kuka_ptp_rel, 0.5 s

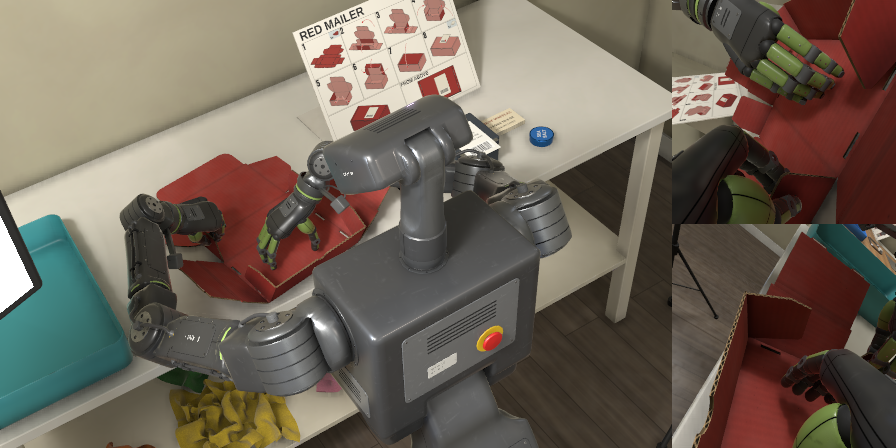R joints 58 21 -64 77 80 -66 -39, 508 -9 36, 0 -2 -100, 12 99 -2, 80, tips 14 0 124, 21 94 125, 4 95 125, -12 95 122, -28 96 107. L joints 58 23 -48 55 89 -67 -90, 628 121 59, 37 -12 -92, 11 99 -9, 0, tips 16 -42 124, 21 -54 126, 6 -51 125, -12 -47 121, -28 -49 110. Torso joints 416. Base. Camera -723 501 1391, 64 -32 -69, -52 -85 -9

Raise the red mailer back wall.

R: PTP_REL {A1 -0.02, A2 0.09, A3 0.00, A4 0.19, A5 -0.04, A6 0.01, A7 0.10}
R: GRIP(80.0)
L: PTP_REL {A1 -0.06, A2 0.11, A3 -0.01, A4 0.30, A5 -0.04, A6 0.03, A7 0.17}
SET_base({forward 0.1, left 0.0, turn_left 0.00})
